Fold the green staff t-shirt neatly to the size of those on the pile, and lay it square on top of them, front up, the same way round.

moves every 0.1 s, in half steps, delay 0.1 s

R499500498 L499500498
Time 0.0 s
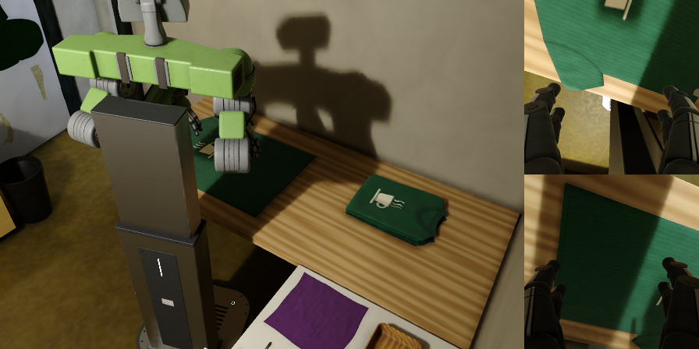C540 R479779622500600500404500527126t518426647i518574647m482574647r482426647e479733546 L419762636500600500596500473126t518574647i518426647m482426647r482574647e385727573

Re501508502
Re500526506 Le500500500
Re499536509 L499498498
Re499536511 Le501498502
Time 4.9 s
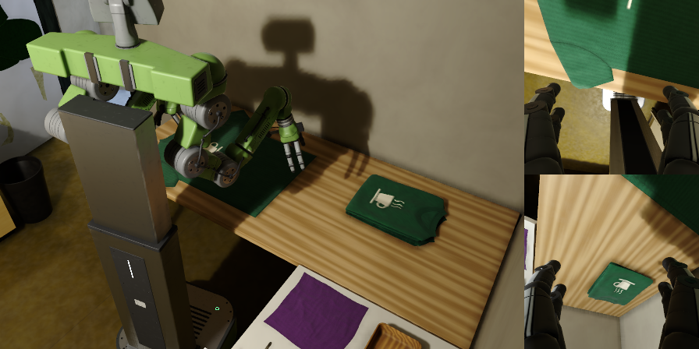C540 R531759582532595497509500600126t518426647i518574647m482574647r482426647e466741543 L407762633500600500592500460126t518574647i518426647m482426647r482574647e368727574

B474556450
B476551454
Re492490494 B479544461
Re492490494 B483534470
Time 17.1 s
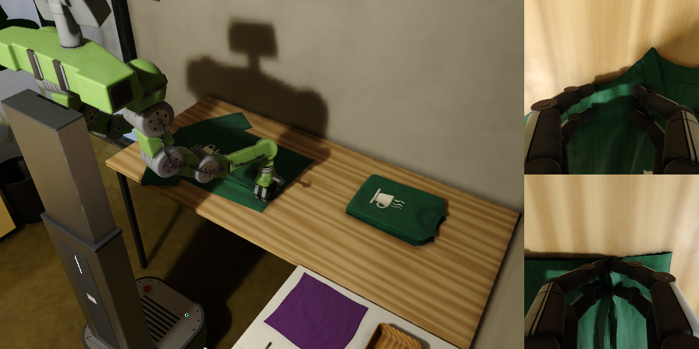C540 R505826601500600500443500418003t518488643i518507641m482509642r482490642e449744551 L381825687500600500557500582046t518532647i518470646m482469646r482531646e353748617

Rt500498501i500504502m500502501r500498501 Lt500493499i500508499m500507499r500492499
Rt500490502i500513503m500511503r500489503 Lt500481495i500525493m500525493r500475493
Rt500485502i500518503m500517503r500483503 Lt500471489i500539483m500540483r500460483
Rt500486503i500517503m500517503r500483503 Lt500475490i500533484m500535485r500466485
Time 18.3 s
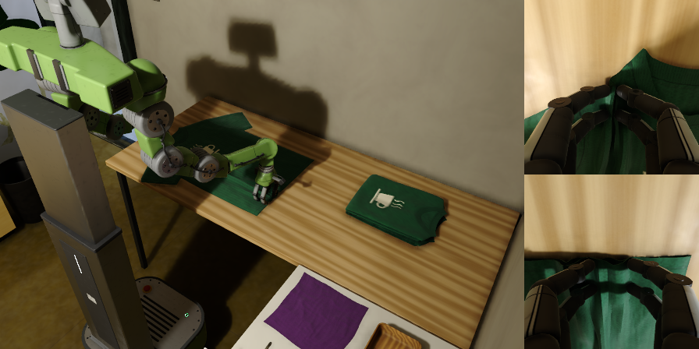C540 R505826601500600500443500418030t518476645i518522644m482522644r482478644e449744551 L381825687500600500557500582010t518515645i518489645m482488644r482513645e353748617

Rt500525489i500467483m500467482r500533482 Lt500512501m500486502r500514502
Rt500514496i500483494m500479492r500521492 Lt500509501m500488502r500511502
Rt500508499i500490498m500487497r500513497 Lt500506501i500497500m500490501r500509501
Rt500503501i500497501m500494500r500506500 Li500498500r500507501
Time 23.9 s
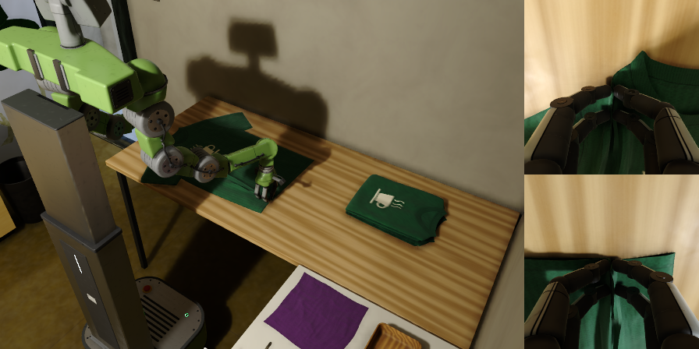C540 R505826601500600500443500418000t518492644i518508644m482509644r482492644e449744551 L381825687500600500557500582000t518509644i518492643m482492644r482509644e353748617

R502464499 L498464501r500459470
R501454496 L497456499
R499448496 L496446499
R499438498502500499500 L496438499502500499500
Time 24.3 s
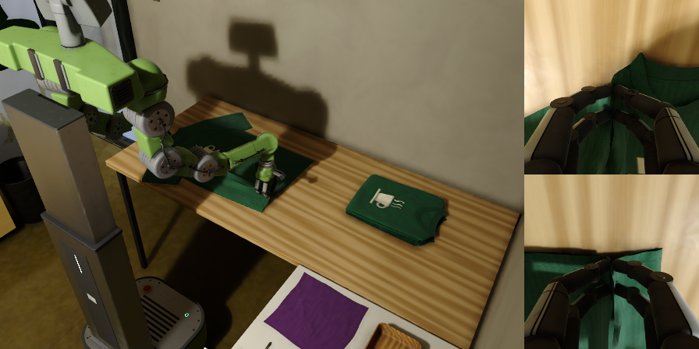C540 R506818602500600500443501418000t518492644i518508644m482509644r482492644e448743551 L380817688500600500557500582000t518509644i518492643m482492644r482509644e352747615

R499430498505500496500 L498430501505500496500
R499426496509500495500 L499428498508500493500
R499424496511500494500 L499424496510500493500
R499426496510500493500 L497424497512500492500
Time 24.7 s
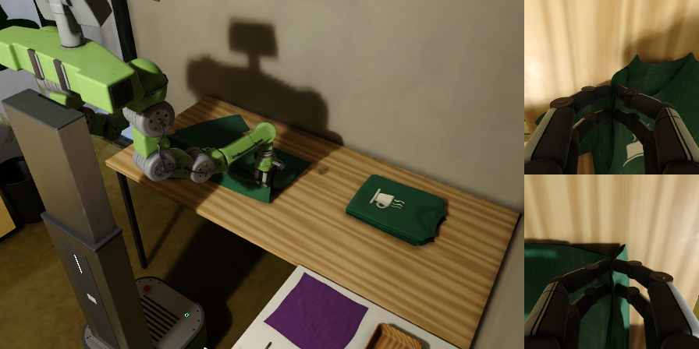C540 R506803601503600505443506418000t518492644i518508644m482509644r482492644e446741548 L380803688503600505557494582000t518509644i518492643m482492644r482509644e351746613

R499432498512500492500 L497432497510500493500
R499458498r500540470 L497458499507500496500
R499484498
R500498500500500500500
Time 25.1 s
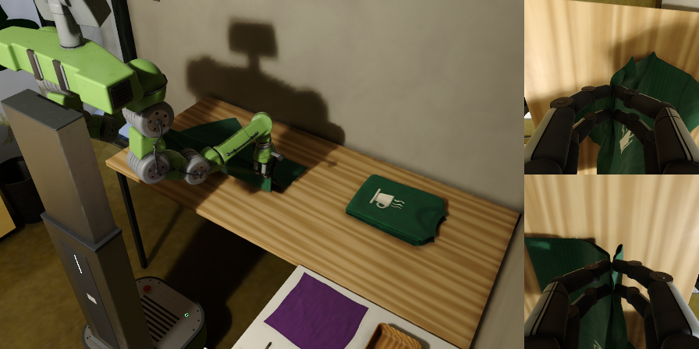C540 R506792601508599512444514418000t518492644i518508644m482509644r482492644e443740544 L380791687508599512556486582000t518509644i518493643m482492644r482509644e349745609

hold
hold
L499498496
hold
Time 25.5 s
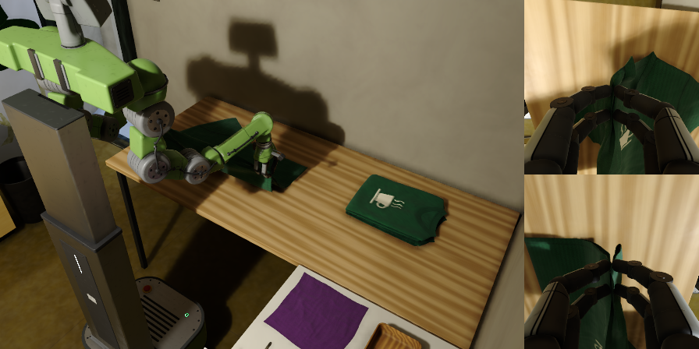C540 R506792602508599512444514418000t518492644i518508644m482509644r482492644e443740544 L380792688507599512556486582000t518509644i518493643m482492644r482509644e349745609

R499498496 L498498494
L499498496
hold
R499498498
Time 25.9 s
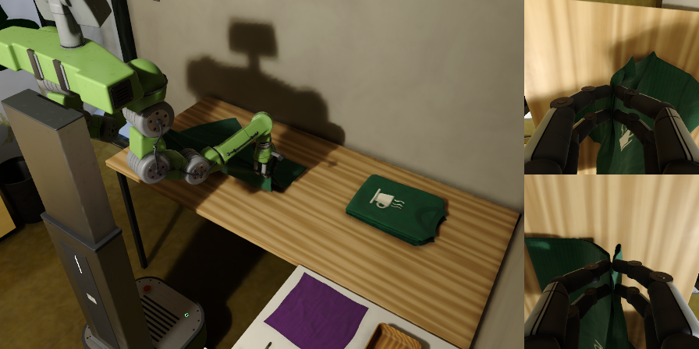C540 R506792601508599512444514418000t518492644i518508644m482509644r482492644e443740544 L380791687508599512556486582000t518509644i518493643m482492644r482509644e349745609

hold
hold
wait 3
R499482498503500497500 L497482499503500497500
R501466497507500496500 L497466497507500496500
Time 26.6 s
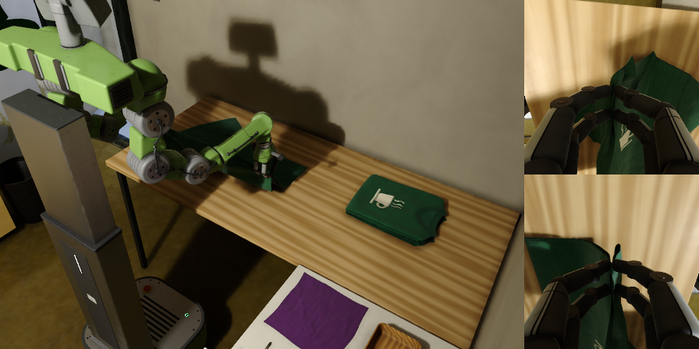C540 R506792601508599512444514418000t518492644i518508644m482509644r482492644e442740544 L380792687508599512556486582000t518509644i518493643m482492644r482509644e349745609

R499454496509500495500 L494454495509500495500
R499448496510500493500 L494450495508500493500
R499444496510500493500 L497442497510500493500
R499440496510500493500 L497440497512500492500
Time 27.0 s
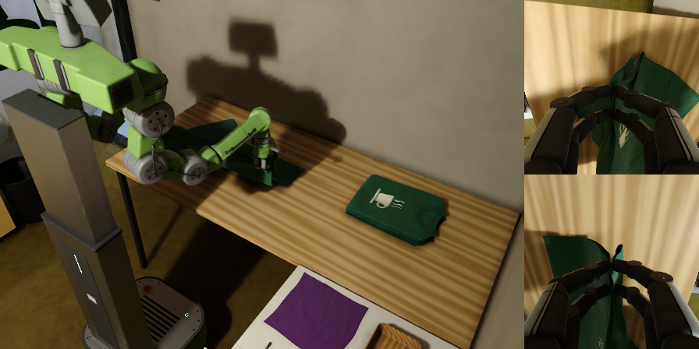C540 R506783601512598517445521419000t518492644i518508644m482509644r482492644e441739542 L380783687511598517555479581000t518509644i518493643m482492644r482509644e348745607

R498436494512500492500 L497436497512500492500r500459469
R498434494514500491500 L495434497512500492500
R498430494514500491500 L495428497514500491500
R498428492514500491500 L494426495515500489500
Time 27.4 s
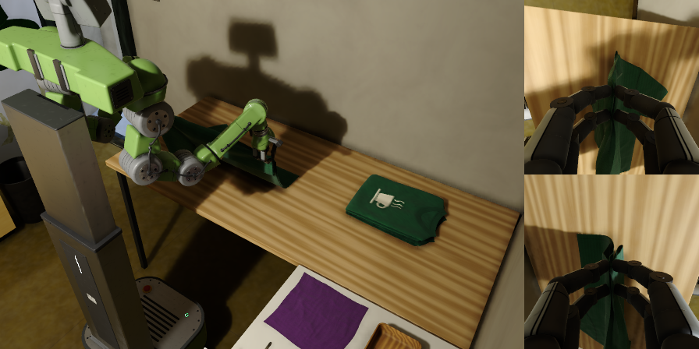C540 R506770601518595526446531422000t518492644i518507644m482508644r482492644e438738540 L380770687517595526554469579000t518509644i518493643m482492644r482509644e346743605

R498426492516500491500i500460470 L494424494515500489500
R496422493516500491500 L494424494515500489500i500539471
R494420489515500489500e491486490 L493422492515500489500
R493420485517500488500e488486487 L492420488517502488500
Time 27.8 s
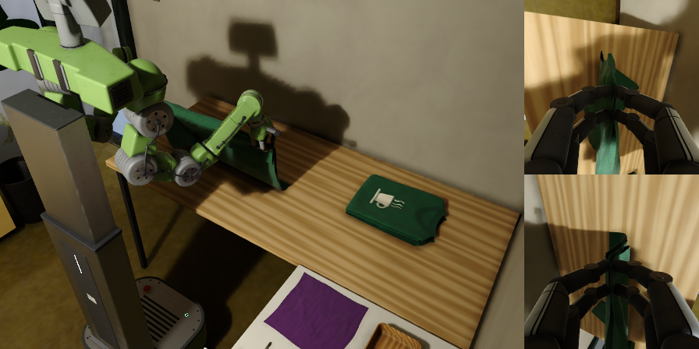C540 R506755600524590536449543426000t518491644i518507643m482508644r482492644e437736538 L379754686524590536551457574000t518509644i518493643m482492644r482509644e345742603

R491420484517500488500 L489420485517502488500
R488422481517500488500 L486422481517500488500
R486422477517500488500 L485420478517500488500
R486422475517500488500 L482422476517500488500
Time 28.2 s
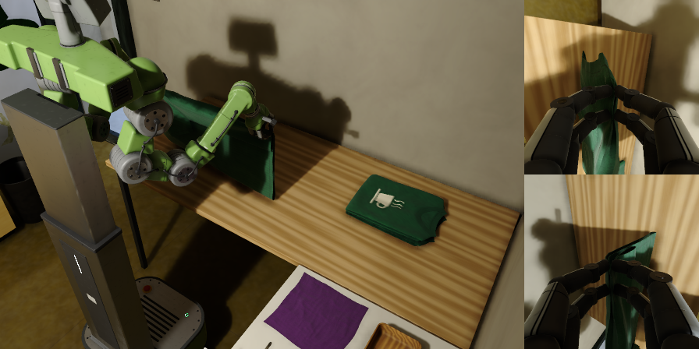C540 R504738597532583546453556432000t518491644i518507643m482508644r482492644e434734535 L377738684532582547547443568000t518509644i518493643m482493644r482509644e343739601

R485424473518500490500 L481426474515500489500
R483428474516500491500 L481428474514500491500
R483432472512500492500r500541469 L481430474512500492500m500539470
R483434472512500492500t500530480m500460469r500541468 L481434474512500492500
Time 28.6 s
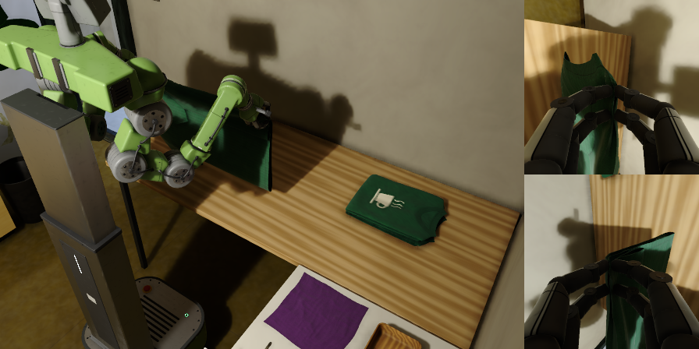C540 R502724593538575555458567439000t518491644i518507643m482508644r482491644e432733532 L374724680538575555542434562000t518509644i518493643m482493644r482509644e342737599

R481438472510500493500e510496497 L481438472510500493500
R480442471508500493500 L480440471510500493500
R482444468509500495500e516496499 L480444471508500493500
R482448468509500495500 L480448469507500496500
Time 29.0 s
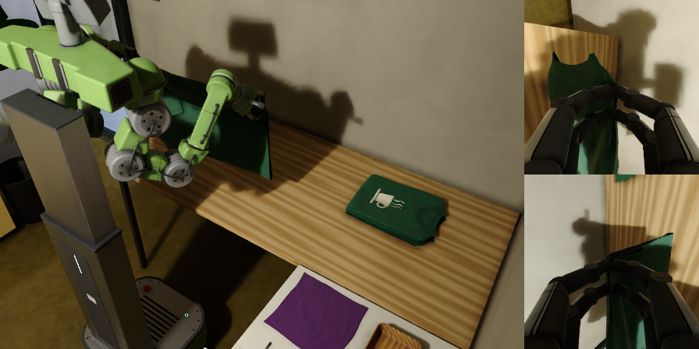C540 R498710588542568561462574444000t518491644i518507643m482508644r482491645e433731531 L371710675542568561539426556000t518509644i518493643m482493644r482509644e340734599

R482454470507500496500 L480454471507500496500
R482458470505500496500e509486495 L480458471507500496500
R483464472506500498500e513490496 L481464474505500496500e495492497
R485470478504500499500 L485470478503500497500
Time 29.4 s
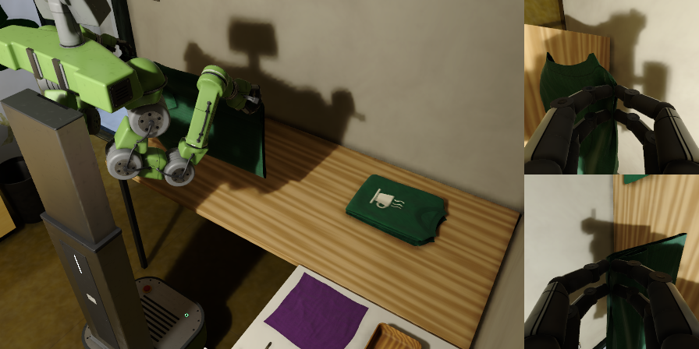C540 R494699581545562564465578449000t518491644i518507643m482507644r482491645e435729530 L366698668544562565535422551000t518509644i518493643m482493644r482509644e339730598

R491482486 L489480487
hold
hold
hold
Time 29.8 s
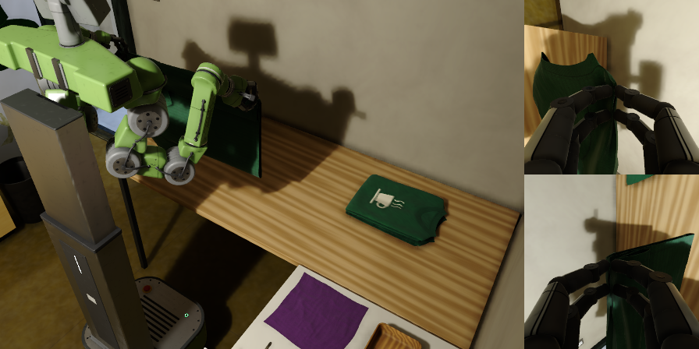C540 R492694578545561565465579450000t518491645i518507643m482507644r482491645e435727530 L364694665545561566534420550000t518509644i518493643m482493644r482509644e338728598

hold
hold
hold
hold
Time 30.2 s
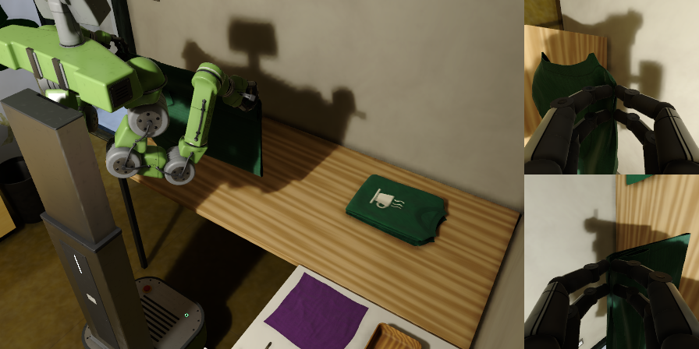C540 R492695579545561565465579450000t518491645i518507643m482507644r482491645e435727530 L364694665545561566534421550000t518509644i518493643m482493644r482509644e338728598

hold
hold
hold
hold
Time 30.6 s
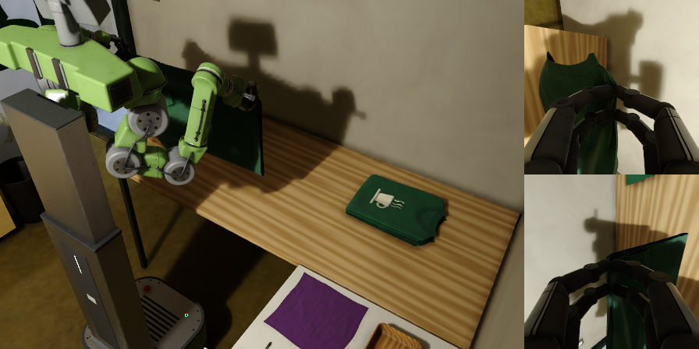C540 R492695579545561565465579450000t518491645i518506643m482507644r482491645e435727530 L364694665545561566534421550000t518509644i518493643m482493644r482509644e338728598

hold
hold
hold
hold
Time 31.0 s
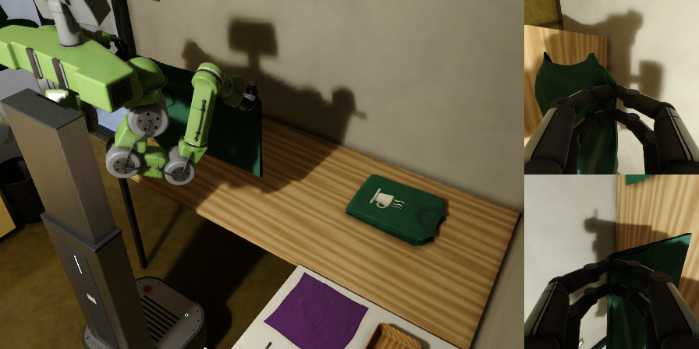C540 R492695579545561565465579450000t518491645i518506643m482507644r482491645e435727530 L364694665545561566534421550000t518509644i518493643m482493644r482509644e338728598

hold
hold
hold
hold
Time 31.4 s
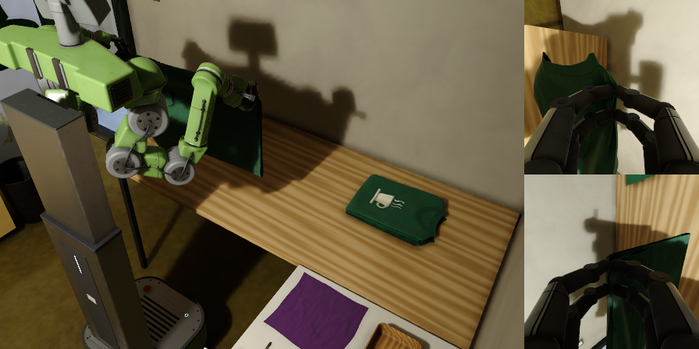C540 R492695579545561565465579450000t518491645i518506643m482507644r482491645e435727530 L364694665545561566534421550000t518509644i518493643m482493644r482509644e338728598

hold
hold
hold
hold
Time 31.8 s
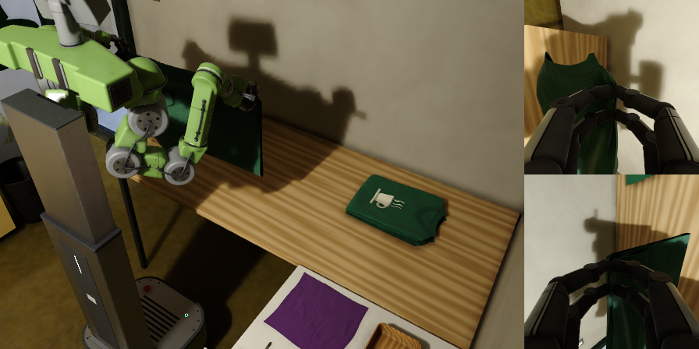C540 R492695579545561565465579450000t518491645i518506643m482507644r482491645e435727530 L364694665545561566534421550000t518509644i518493643m482493644r482509644e338728598

hold
hold
hold
hold
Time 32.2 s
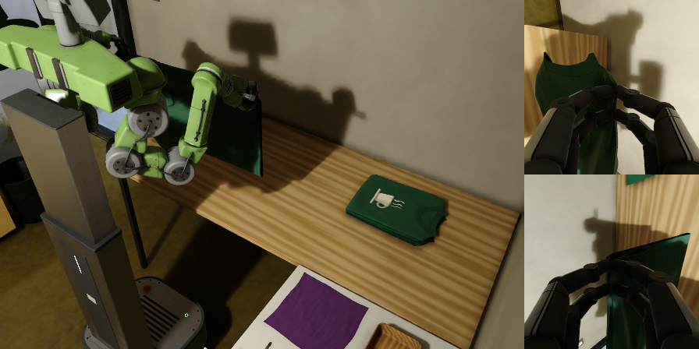C540 R492695579545561565465579450000t518491645i518506643m482507644r482491645e435727530 L364694665545561566534421550000t518509644i518493643m482493644r482509644e338728598

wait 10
B496495500
B488487500
R500498494502500499500 B479476500
B471467500
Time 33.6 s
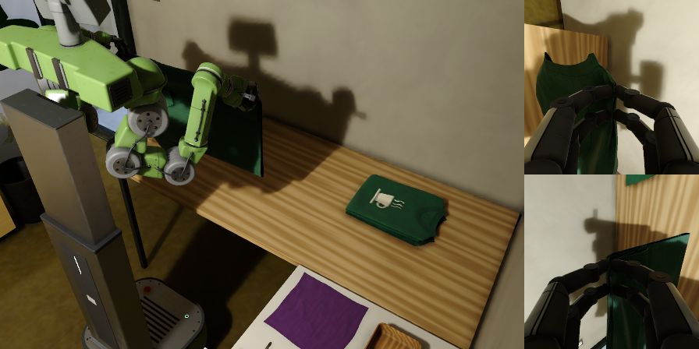C540 R492695578545561565465579449000t518491645i518506643m482507644r482491645e436727527 L365695664545561565534421551000t518509644i518493643m482493644r482509644e338728595

B465460501
B460455501
B458451500
B457450500
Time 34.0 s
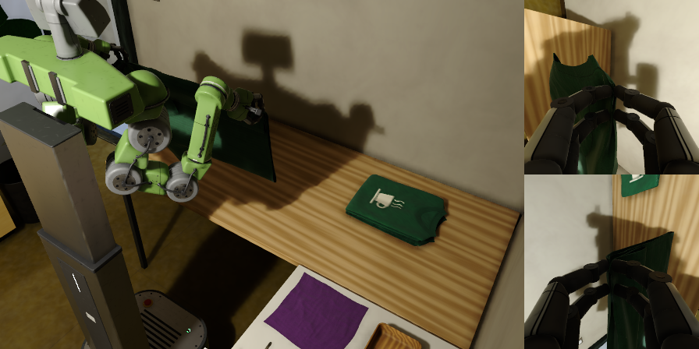C540 R497694555545561566465580450000t518491645i518506643m482507644r482491645e441728506 L370694642545561566534420550000t518509644i518493643m482493644r482509644e343728574

B458451500
B460455501
B465460500
R496498501 B471467500
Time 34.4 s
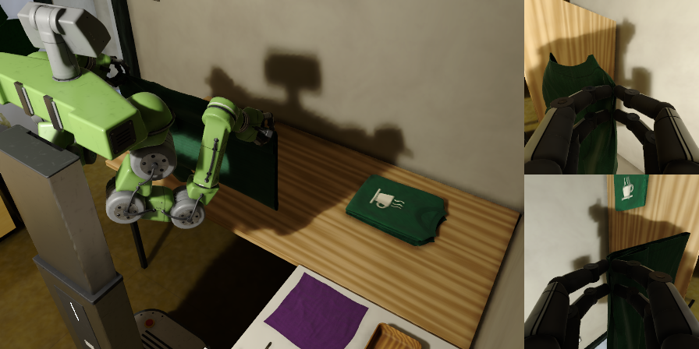C540 R505695529545561566465580450000t518491645i518506643m482507644r482491645e448728480 L377694615545561566534420550000t518509644i518493643m482493644r482509644e350728548

B478475500
B486484500
hold
hold
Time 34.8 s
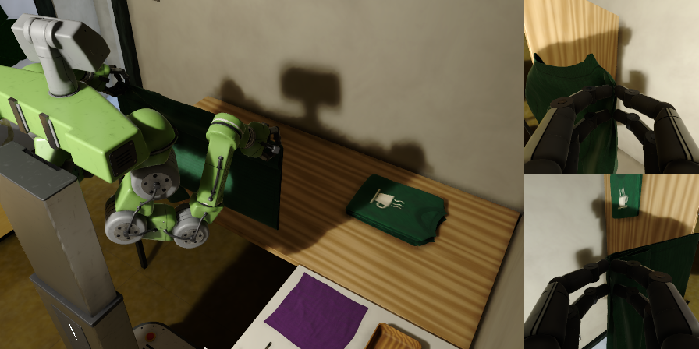C540 R508694513545560566466580451000t518491645i518506643m482507644r482491645e452728466 L381693599545560566534420550000t518509644i518493643m482493644r482509644e354728534

hold
hold
hold
hold
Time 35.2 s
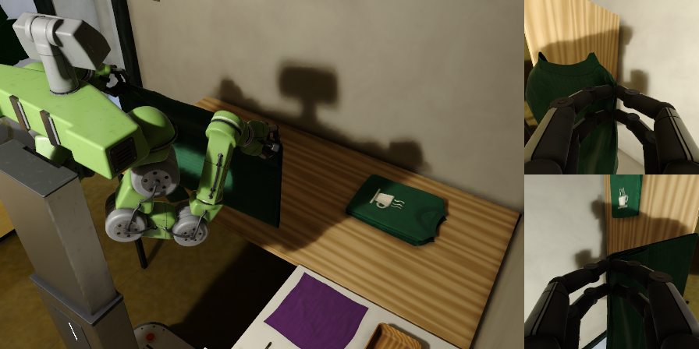C540 R508695516545561566466579450000t518491645i518506643m482507644r482491645e452728466 L380695602545561565534421550000t518509644i518493643m482493644r482509644e354728534

hold
hold
hold
hold
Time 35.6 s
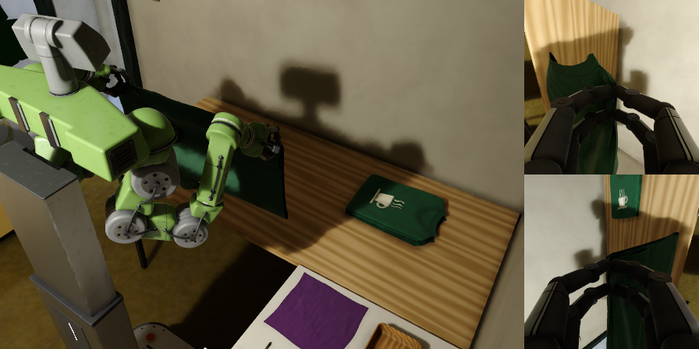C540 R508694514545560566466580450000t518491645i518506643m482507644r482491645e452728466 L381694601545561566534420550000t518509644i518493643m482493644r482509644e354728534

hold
hold
hold
hold
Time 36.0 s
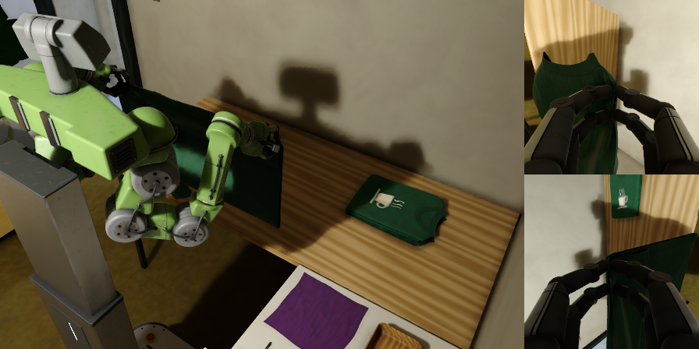C540 R508695515545561566466579450000t518490645i518506643m482507644r482491645e452728466 L381694601545561566534421550000t518509644i518493643m482493644r482509644e354728534

L499498496
hold
hold
hold
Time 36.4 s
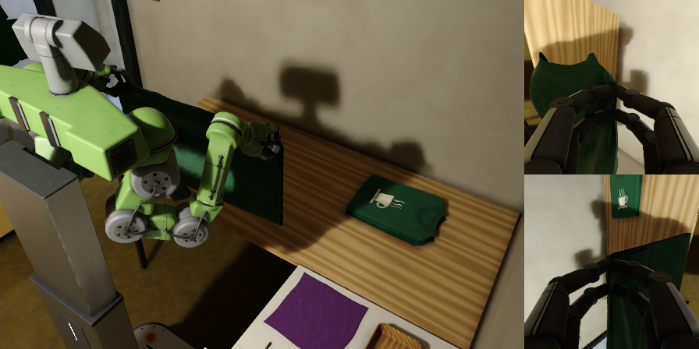C540 R508694515545561566466580450000t518490645i518506643m482507644r482491645e452728466 L381694601545561566534421550000t518509644i518493643m482493644r482509644e354728534

hold
hold
hold
hold
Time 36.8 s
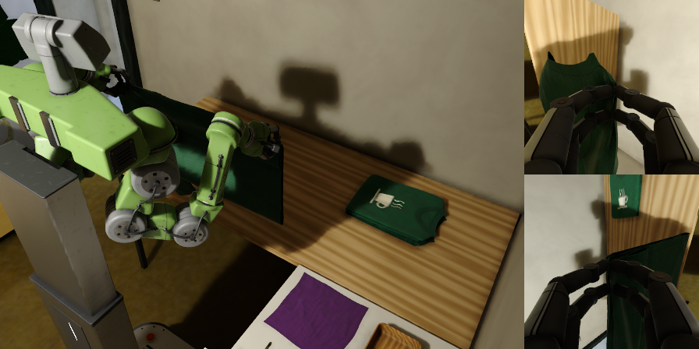C540 R508694515545561566466580450000t518490645i518506643m482507644r482491645e452728466 L381694601545561566534421550000t518509644i518493643m482493644r482509644e354728534

hold
hold
hold
hold
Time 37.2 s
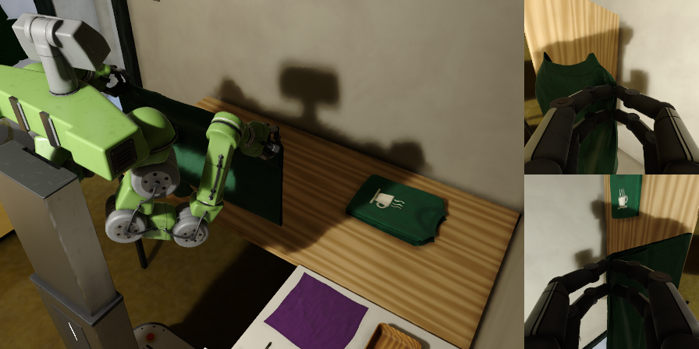C540 R508694515545561566466580450000t518490645i518506643m482507644r482491645e452728466 L381694601545561566534421550000t518509644i518493643m482493644r482509644e354728534

hold
hold
hold
hold
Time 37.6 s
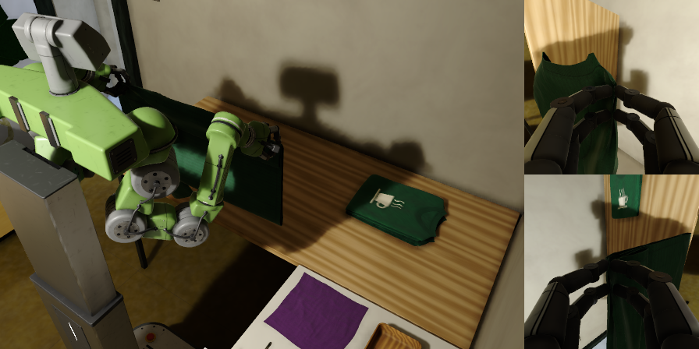C540 R508694515545561566466580450000t518490645i518506643m482507644r482491645e452728466 L381694601545561566534421550000t518509644i518493643m482493644r482509644e354728534

hold
hold
hold
hold
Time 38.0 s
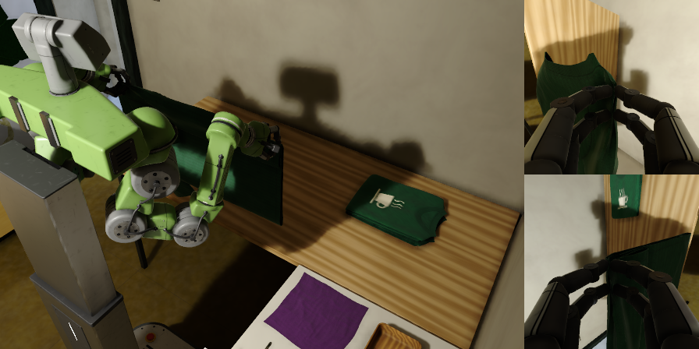C540 R508694515545561566466580450000t518490645i518506643m482507644r482491645e452728466 L381694601545561566534421550000t518509644i518493643m482493644r482509644e354728534

hold
hold
hold
hold
hold
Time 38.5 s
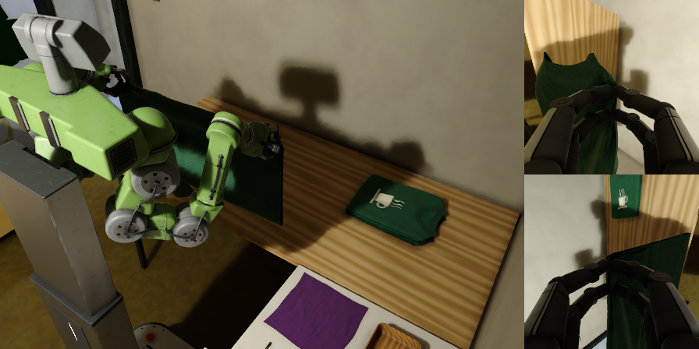C540 R508694515545561566466580450000t518490645i518506643m482507644r482491645e452728466 L381694601545561566534421550000t518509644i518493643m482493644r482509644e354728534

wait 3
R491512486 L493512490
R484526476498502501500 L485526480498502501500
R480536471497502503500 L483536474497502503500
R481540474495500504500 L484540476495500504500
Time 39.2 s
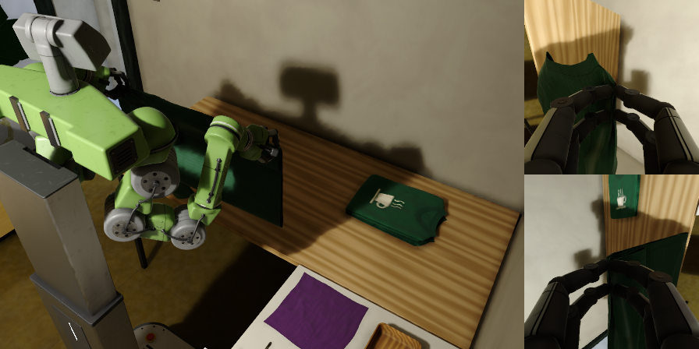C540 R507697513545561565465579450000t518490645i518506643m482507644r482491645e449730464 L380697599545561565535421550000t518509644i518493643m482493644r482509644e354730531

R488548483493500504500 L488548483493500504500
R496556493491500505500 L494554494491500505500
R500564500490500507500 L500562500490500507500
R503568503487500511500e490522501 L503568503486500509500
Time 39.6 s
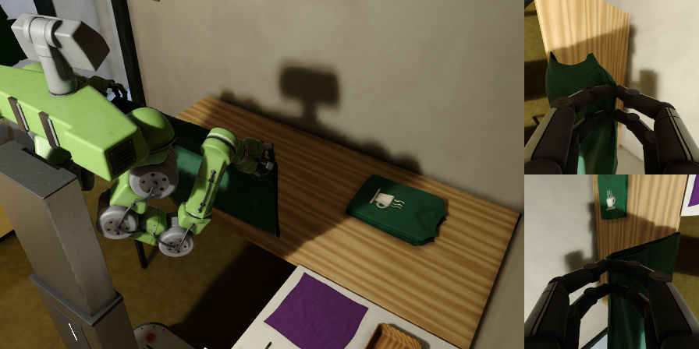C540 R504707509543565562463576447000t518490645i518506643m482507644r482491645e442735463 L377707596543565562537424554000t518509644i518493643m482493644r482509644e354735524

R500498500500500500500 L500498500500500500500
hold
hold
hold
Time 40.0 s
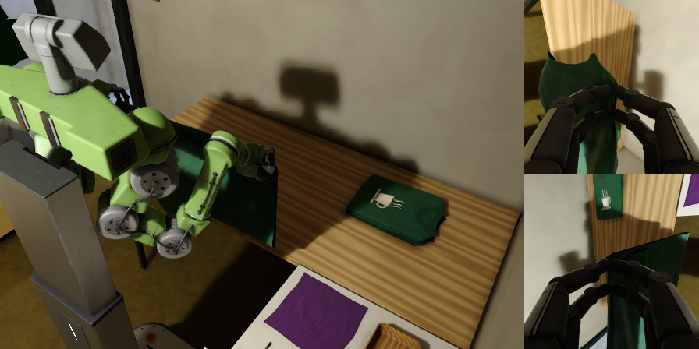C540 R504710509543567561462575445000t518490645i518506643m482507644r482491645e441736462 L378710596542567561538426555000t518509644i518493643m482493644r482509644e355736523

hold
hold
R499504498 L497502499
R499512498e500514500 L497510499e500514500
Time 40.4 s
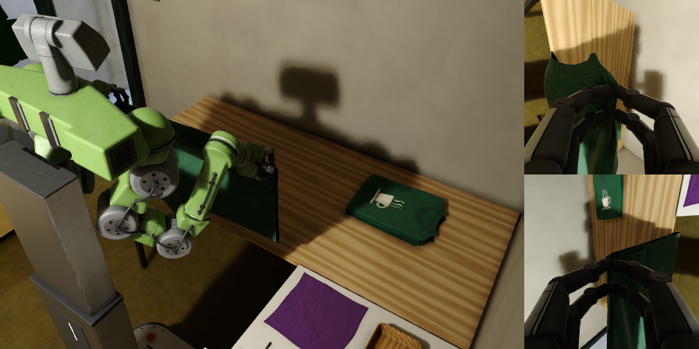C540 R504710509543567561462575445000t518490645i518506643m482507644r482491645e441736462 L377710596542567561538426555000t518509644i518493643m482493644r482509644e355736523

R499524498e502526499 L499524498e501526502
R499536498e500538500 L500536500e500538500
R499546498e497546499 L500546500e499548498
R499552498e496552499 L497554499e499554498
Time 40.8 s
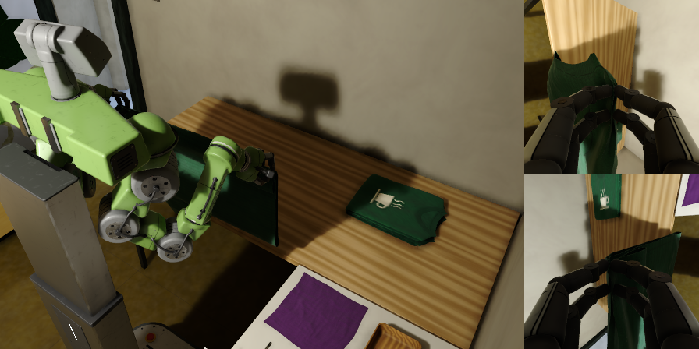C540 R504714509543567561462575445000t518490645i518506643m482507644r482491645e441741462 L377714596542567561538426555000t518509644i518493643m482493644r482509644e355741523

R499548498e500550500 L497548499e500550500
R499546498e500546500 L497544499e500546500
R499544498e500544500 L499542498e500544500
R499542498e502544499 L499542498e500544500
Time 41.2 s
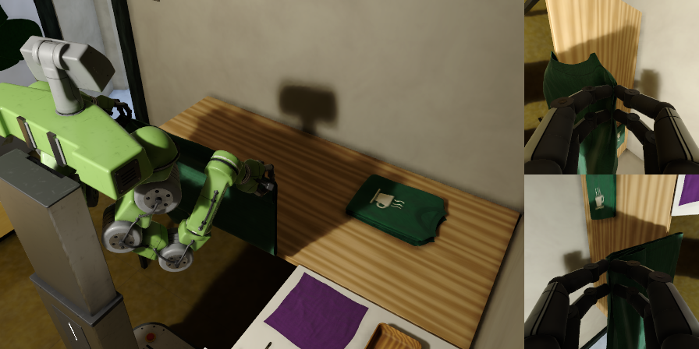C540 R504726509543567561462575445000t518490645i518506643m482507644r482491645e440751462 L377726596542567561538426555000t518509644i518493643m482493644r482509644e355752522

R499540498e503542501 L499540498e501542502
R499542498e500544500 L500544500e500544500
R500544500e500544500 L498544501e500546500
R500542500e500544500 L497542499e500544500
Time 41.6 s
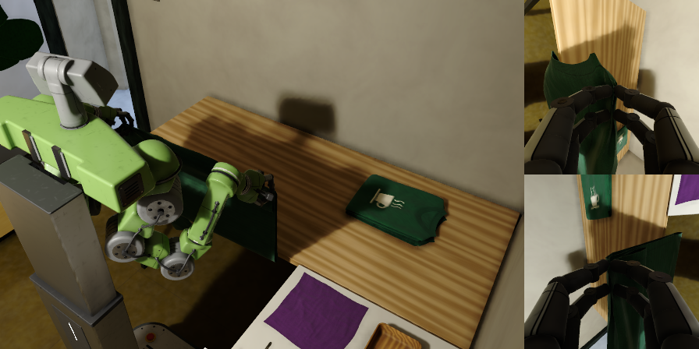C540 R504735509543567561462575445000t518490645i518506643m482507644r482491645e440760462 L377735596542567561538426555000t518509644i518493643m482493644r482509644e355761522

R499540498e500542500 L497540499e500542500
R499538498e500540500 L499538498e500542500
R499534498e503538501 L499534498e499538503
R499526498e507530502 L499526498e498530507
